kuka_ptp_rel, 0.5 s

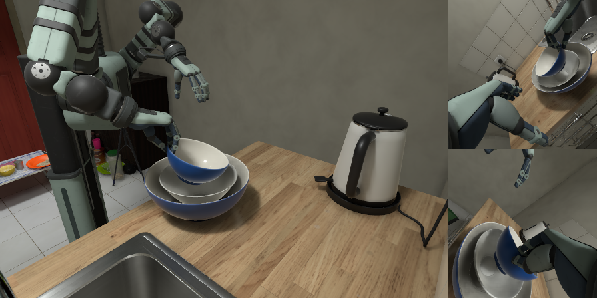R joints 164 15 -84 135 -75 -20 -73, 316 -400 170, 28 6 -96, 89 35 28, 0, tips 14 33 104, 18 45 106, 2 41 104, -11 41 103. L joints 131 -5 97 99 67 -2 -19, 358 -190 230, 5 -7 -100, -71 70 -9, 81, tips 12 11 103, 18 -89 104, 4 -89 105, -11 -90 102. Torso joints 731. Camera 398 -987 443, 7 90 -43, 100 -8 0

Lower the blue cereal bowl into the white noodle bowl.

R: PTP_REL {A1 -4.82, A2 11.60, A3 3.88, A4 1.23, A5 2.73, A6 6.84, A7 -11.80}
R: GRIP(0.5)
L: PTP_REL {A1 -0.08, A2 0.26, A3 0.02, A4 0.26, A5 -0.01, A6 0.05, A7 0.01}
L: GRIP(80.2)
